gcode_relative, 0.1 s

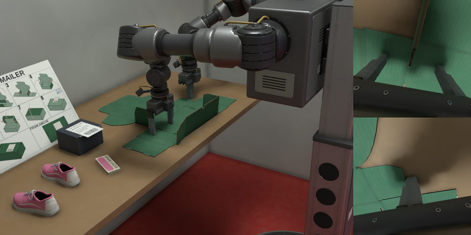R 591 -220 12, 0 0 -100, -1 -100 0, 0. L 517 96 15, 1 0 -100, -2 -100 0, 100. Base. Camera -398 1262 730, 53 -74 -42, -82 -57 -5

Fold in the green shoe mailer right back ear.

T1 G91 G1 X-0.1 Y1.3 Z0.5
T2 G91 G1 X0.0 Y0.0 Z0.0 A0.0 B0.0 C0.0 S100.5
